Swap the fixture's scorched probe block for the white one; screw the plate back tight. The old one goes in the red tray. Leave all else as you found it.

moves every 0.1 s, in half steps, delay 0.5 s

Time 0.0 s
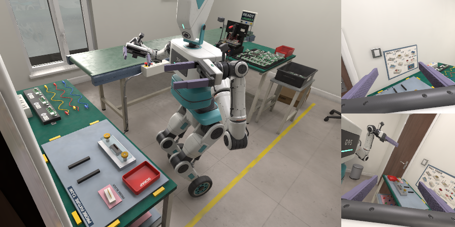C535 R460611529519508402407469479128e482646649 L504579418403507475475498597128e580646415

hold
B501500503
B502500510
B505500521
L502500499 B507500531
R499500498 B509500541
B511501549
L502500499 B514501557
B515501563
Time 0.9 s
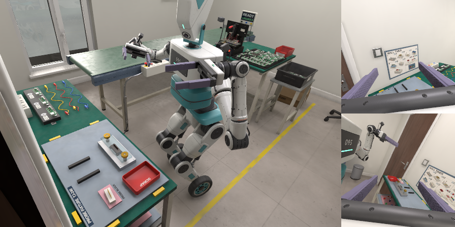C535 R460611527521508403408469478128e480646648 L506579417404507473473498596128e581646415

R499500498 B516501569
R502500499 B517501573
B517501576
B518501578
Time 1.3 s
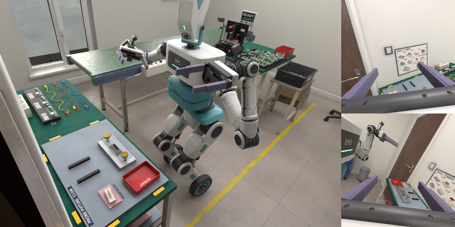C535 R459611513534507406412469465128e464646637 L519579410408507461460498592128e593646418

L502500500 B518501578
B518501576
B517502573
R500500500 B516502570
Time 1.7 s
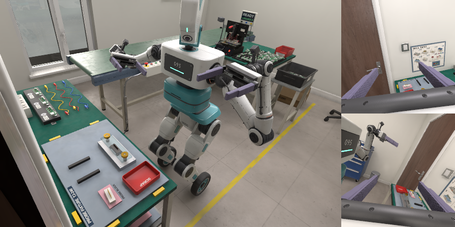C535 R461611489554508416421469447128e439646612 L542579402419507442441498581128e611646426

B514501565
B513500558
B512500549
L498500500 B510500541
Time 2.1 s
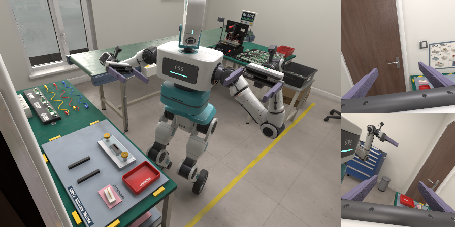C535 R469611465572508431436469430128e419646579 L569579400435507424424498565128e630646439

B507501532
R499500502 B505501523
L498500499 B503500512
R497500501
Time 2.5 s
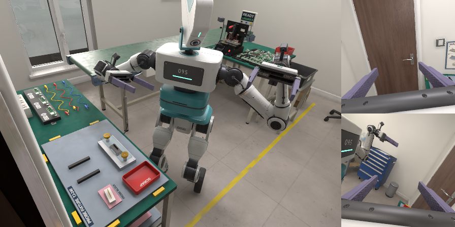C535 R480611448584508447451469419128e408646548 L590579403451507413413498549128e644646454

hold
hold
hold
hold
